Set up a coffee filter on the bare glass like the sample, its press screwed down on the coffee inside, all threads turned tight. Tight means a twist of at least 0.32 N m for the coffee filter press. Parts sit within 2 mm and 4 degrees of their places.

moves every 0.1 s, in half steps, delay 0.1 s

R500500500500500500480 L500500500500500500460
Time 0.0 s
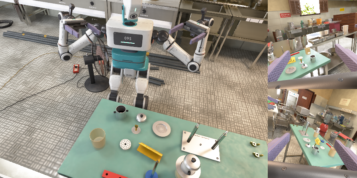C543 R443600465572507431433482428128e375668517 L566593457426507433432497574128e618663495

R502500492503502503500 L487502500501502498460
R508500479507506504500 L469504499504504495460
R520504462514510508500 L442506500507506492500
R532512447521516513500 L410508501510510488460
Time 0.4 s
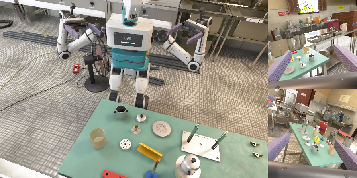C543 R444600462570512429431483430128e373665517 L562594457425510434434497575110e619662495

R537518446523518513500e473404484 L396512501511514484471
R537520459519516512500 L394512500511514483500
R532520470514512508500 L404510501510514486500
R522514483509508505500 L424508503507510490500e527420529
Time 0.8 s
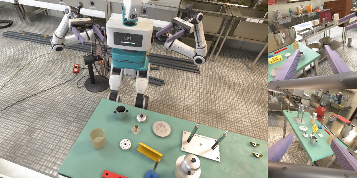C543 R452604452559530425424486436108e368646514 L539597457422525443440498580070e626649499

R515508492506504502500 L441506501506508493500e509440505
R509506497504502501500 L450504500504506493500e488462463
R505504497502502501500 L458502500504506495500
L466502501503506497500
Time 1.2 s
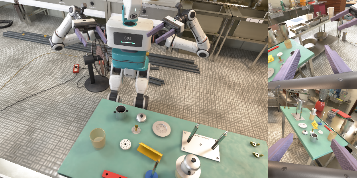C543 R455606450555534424422488438108e369641509 L527598457421533448445498583070e628635499

L483500501
L494500500
hold
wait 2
B506500506
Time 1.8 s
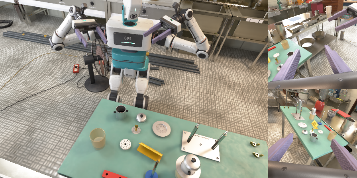C543 R455606450555534424422488438108e370641508 L524598457420534450446497584070e625633493

B518500518
R501502496 L501502496501500498500 B531501532
R504502495 B543502544
L503500499500500500500 B552503554
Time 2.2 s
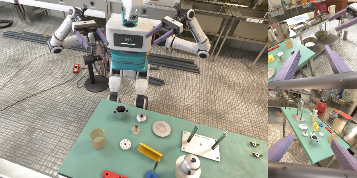C543 R461606438560534428427488433108e373641485 L529598450424535445441498580070e629633492

B559503561
B562503564
R501500498 B562503564
B558504561
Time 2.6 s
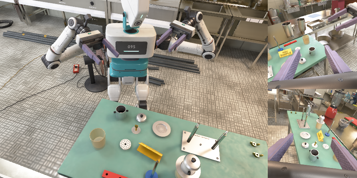C543 R479606410571534438438488422108e383641448 L544598434434534433428498570070e635633492

L502500501 B552503555
B544502546
L499500502 B533501535
B520501521
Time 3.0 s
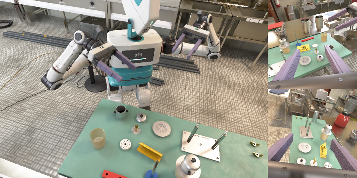C543 R504606384581534452454488412108e404641401 L564598418447534422417498556070e643633492

R497498503 B507501508
L496498502
R496500502
hold
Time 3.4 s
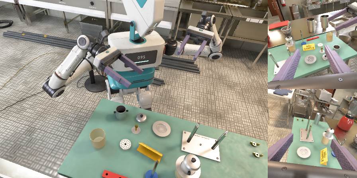C543 R508606381582534454456488411108e406641398 L567598417449534421416498554070e643633492

hold
hold
R510514495503502503500
R521532489506506508500
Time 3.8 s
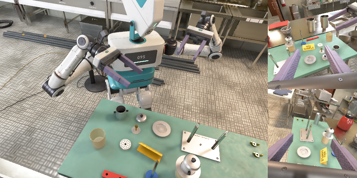C543 R508607381582534454455488411108e406641398 L567598417449534421416498554070e643633492

R536554481511510512500
R547574474515514516500
R555588471518516519500
R558594474518518519500
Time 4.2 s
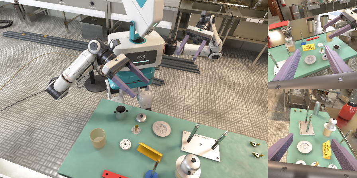C543 R516620376574547452449491414108e412640393 L567598417449534421416498553070e643633492

R557596475520518520500
R555596477521518519500
R554594478521518516500
R553592480519516514500
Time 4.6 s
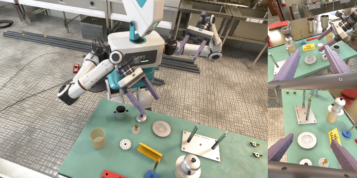C543 R529641371560564451439496421108e428641387 L567598417449535421416498553070e643633492

R547582483518514513500
R539568486516512512500
R526546491510508509500
R515528495506504505500
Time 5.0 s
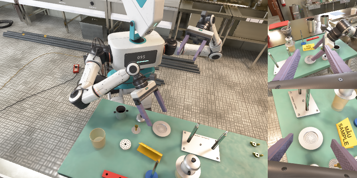C543 R539658367547576455431499427108e444645384 L567598417449535421416498553070e643633492

R507512498
hold
hold
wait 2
R505510494
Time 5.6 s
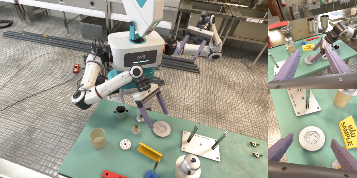C543 R540660367546577455431500428108e445646384 L567598417449534421416498554070e643633492

R511522488
R515532484
R517536481
R519532482
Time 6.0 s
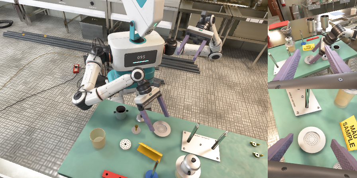C543 R542665364546577455431500428108e445649385 L567598417449534421416498554070e643633492

R516524485
R511516491
R505510494
R501504499
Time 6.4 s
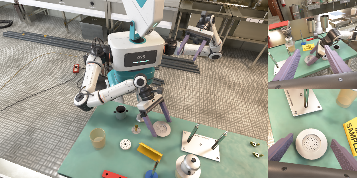C543 R545670361546577455431500428108e446651385 L567598417449534421416498554070e643633492

hold
R500500500500500500469
hold
hold
hold
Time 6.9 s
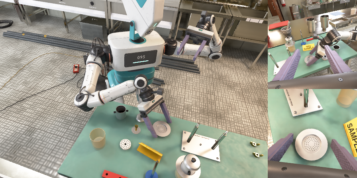C543 R545670361546577455431500428108e446651385 L567598417449534421416498554070e643633492

hold
hold
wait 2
R500492500
R499484499
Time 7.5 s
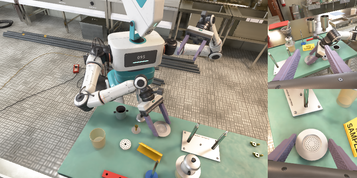C543 R545670361546577455431500428091e446651385 L567598417449534421416498554070e643633492

R491468498500502500500
R483452495500504500500
R468434491500508500500
R455426484500510500500
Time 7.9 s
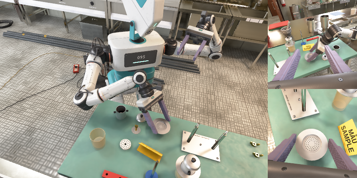C543 R543662360545576454429500429091e446647384 L567598417449534421416498554070e643633492

R448426483500508500500
R449434485500508500500
R464454489
R478472491500504500500
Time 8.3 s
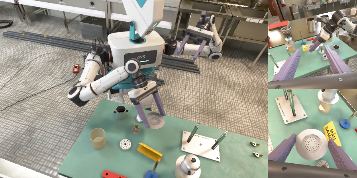C543 R531646357543576452425500434091e441638383 L567598417449534421416498554070e643633492

R491488495
hold
R500500500
hold
B499500499
B499500489
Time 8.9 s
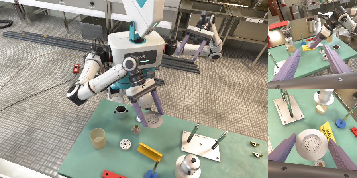C543 R530644356542576451424500435091e441637383 L567598417449534421416498554070e643633492

B500500472
B500500455
R497502500 L497502497 B500500444
R497500500 B500500441
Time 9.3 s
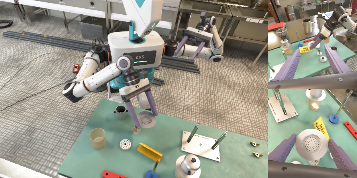C543 R520644355538576448419500441091e433637389 L561598413443534425420498560070e643633482

B500500445
B500500456
L502498501 B500500473
R502500501
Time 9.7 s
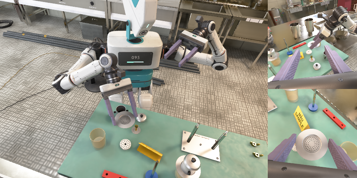C543 R497645354530576442411500455091e417637402 L547599404432535436431498572070e640633459

R504500500
L502500501
hold
hold
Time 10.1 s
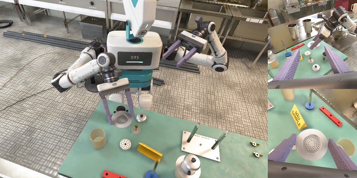C543 R495645354528576442410500456091e416637403 L546598404431534437432498573070e639633457

R480498499500504500500
R458496499500508500500
R427496499500512500500
R403498496500516500500e433496535
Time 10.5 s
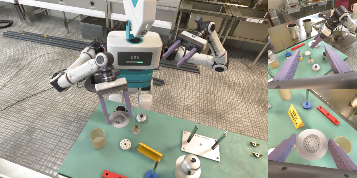C543 R491644354527576441409500459091e413637404 L546598404431534437432498573070e639633457

R400502494502516501500e426486544
R411508495502516501500e435490544
R437508497500512500500e460500531
R462510499500506500500
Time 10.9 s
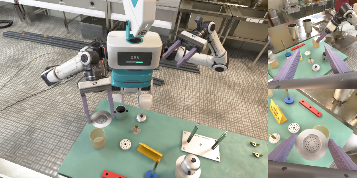C543 R471644353520576439405500470091e398636413 L546598404431534437432498573070e639633457

R482504500
hold
hold
R501500498
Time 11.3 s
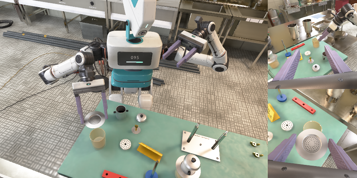C543 R465646353518576438404500472091e395637416 L546598404431534437432498573070e639633457

hold
hold
R507504477
R514508455
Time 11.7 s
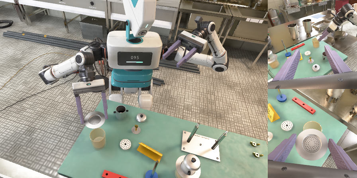C543 R465646352518576438404500472091e395637416 L546598404431534437432498573070e639633457

R519510445
R518510446
R514512458497502501500
R507514472
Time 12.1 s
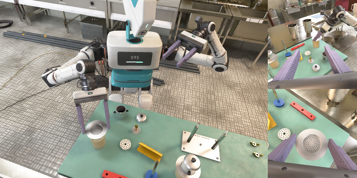C543 R469648341518577438404500472091e401637412 L546598404431534437432498573070e639633457

R505514487
R500514496
R499512502
R499510502
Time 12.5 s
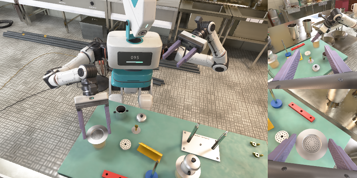C543 R470651338517576437404499473091e402639411 L546598404431534437432498573070e639633457

R500508500
hold
hold
R500502500500500500513
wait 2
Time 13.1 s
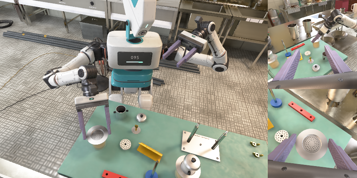C543 R470652338517576437404500473091e402640411 L546598404431534437432498573070e639633457

hold
hold
hold
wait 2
R498494504 L487514495502500496500
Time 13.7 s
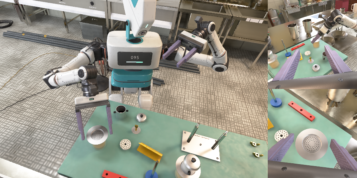C543 R470652338517576438404500473104e402640411 L546598404431534437432498573070e639633457

R495488509500502500500 L470530489505502494500
R482478513500506500500 L447554480510502489500
R468470515500512500500 L429574471514504485500
R444468510501520498500 L418584467516504481500
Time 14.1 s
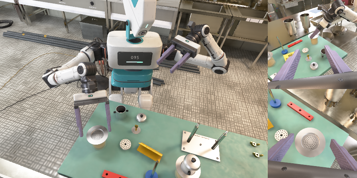C543 R467649340515576437403499476104e401638412 L538607401432542440433498574070e637632450

R420470502503524499500 L415588468517504479500
R400480494502526501500 L412590469515504479500
R388488486500528500500 L413592467515504479500
R385498484500528500500 L416590467517504479500
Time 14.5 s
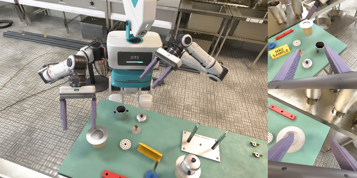C543 R449643340504576436400500494104e395635415 L519626394438559448435499576070e623631430

R390504487500526500500 L418586467517504479500
R403508489500524500500 L427578472513502482500
R417508492502520501500 L438566476510502485500
R442506495501514503500 L457546483507502490500
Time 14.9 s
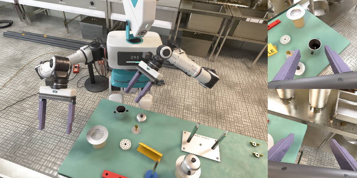C543 R424645337491577437401501515104e387635424 L500646387448574458437500578070e602631414

R465504498499508502500 L474526489505500494500
R485502499 L489510495
R496500500500502500500 L498502499500500500500
hold
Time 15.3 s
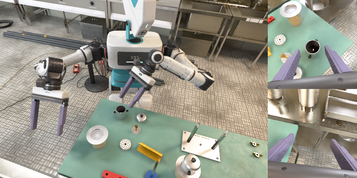C543 R419645337488577437402500518104e385635426 L497650385450577460437500578070e598631412

hold
L492510494
L486520488
L479530483
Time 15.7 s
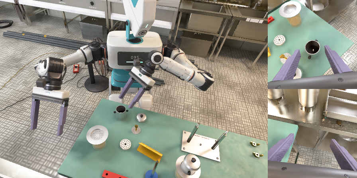C543 R419645337488577437402500519104e385635426 L496651384450577460438500578070e598632411

L477536484
L479534483
L484526487
L488516492
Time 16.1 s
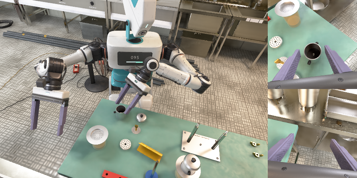C543 R419645337488577437402500519104e385635426 L491658381450577460438500578070e594636410

L494510495
L497504496
hold
hold
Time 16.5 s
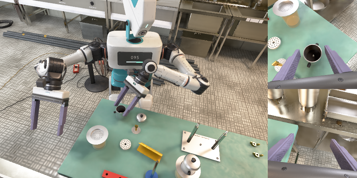C543 R419645337488577437402500519104e385635426 L490660380450577460438500578070e593637410

L500500500500500500467
hold
hold
hold
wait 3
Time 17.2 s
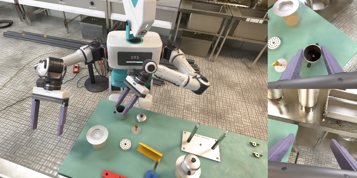C543 R419645337488577437402500519104e385635426 L490660380450577460438500578051e593637410

hold
L500492500
L499482497
L496464489
L491450478
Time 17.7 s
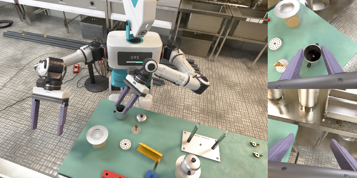C543 R419645337488577437402500519104e385635426 L490657379450577460438500578051e593636410

L482438455
L475430434
L470428418
L467434410
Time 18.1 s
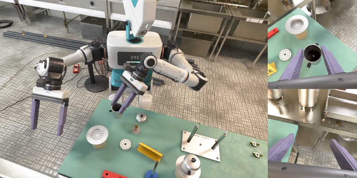C543 R419645337488577437402500519104e385635426 L486644368450577461438500578051e586628407

L466452411
L468472421
L478488442
L487498464
